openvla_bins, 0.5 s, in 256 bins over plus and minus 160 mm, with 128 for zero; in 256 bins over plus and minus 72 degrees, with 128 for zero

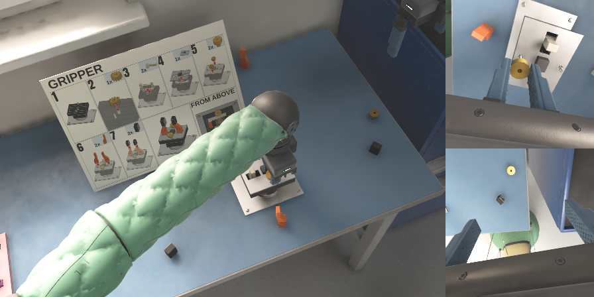R 391 -222 896, 8 52 85, 88 -45 19, 110. L 105 52 947, 8 52 85, -40 -77 50, 24. Camera 969, -8 -51 -85

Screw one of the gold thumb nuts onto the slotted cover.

128 128 128 128 128 128 255 128 132 135 129 128 128 0
